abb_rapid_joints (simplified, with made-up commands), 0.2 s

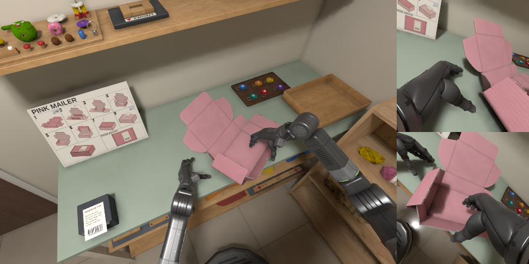R joints 37 34 -25 96 53 -86 6, 500 -211 937, -19 8 -98, 89 43 -14, 90, tips 15 -6 124, 21 99 125, 4 99 125, -13 100 122, -27 97 106. L joints 15 15 -28 96 10 -42 79, 538 54 867, 34 -72 -60, -90 -43 1, 96, tips 15 11 124, 21 -102 125, 4 -105 125, -13 -105 121, -28 -103 103. Torso joints 354. Base. Camera 169 130 1640, 58 -13 -80, -28 -96 -4
T_ROB_R: MoveAbsJ [37.3,33.7,-24.8,96.1,53.0,-85.8,6.1], v10, fine, tool0;
T_ROB_R: g_MoveTo 90.3;
T_ROB_R: Set_thumb [14.8,-5.9,124.3];
T_ROB_R: Set_index [20.9,99.3,125.4];
T_ROB_R: Set_middle [4.0,99.4,125.4];
T_ROB_R: Set_ring [-12.9,100.0,121.9];
T_ROB_R: Set_little [-27.2,97.4,105.9];
T_ROB_L: MoveAbsJ [14.8,15.3,-28.3,96.5,9.6,-41.6,78.6], v10, fine, tool0;
T_ROB_L: g_MoveTo 96.0;
T_ROB_L: Set_thumb [14.9,10.6,123.5];
T_ROB_L: Set_index [20.7,-102.0,125.4];
T_ROB_L: Set_middle [4.1,-104.5,125.1];
T_ROB_L: Set_ring [-12.9,-104.8,121.1];
T_ROB_L: Set_little [-28.1,-103.2,102.9];
Set_torso [353.9];
Set_base [0.0,0.0,0.0];

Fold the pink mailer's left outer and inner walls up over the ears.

T_ROB_R: MoveAbsJ [45.5,32.4,-29.3,83.1,55.3,-90.3,-5.0], v300, fine, tool0;
T_ROB_R: g_MoveTo 90.1;
T_ROB_R: Set_thumb [14.9,-6.1,124.3];
T_ROB_R: Set_index [20.9,98.9,125.4];
T_ROB_R: Set_middle [4.0,99.8,125.4];
T_ROB_R: Set_ring [-12.9,100.2,121.9];
T_ROB_R: Set_little [-27.9,100.1,104.5];
T_ROB_L: MoveAbsJ [15.5,14.9,-28.3,94.6,9.0,-40.4,78.3], v40, fine, tool0;
T_ROB_L: Set_thumb [14.7,10.3,123.3];
T_ROB_L: Set_index [20.7,-104.1,125.3];
T_ROB_L: Set_middle [4.1,-104.6,124.8];
T_ROB_L: Set_ring [-12.8,-105.0,121.1];
T_ROB_L: Set_little [-28.4,-103.0,102.5];
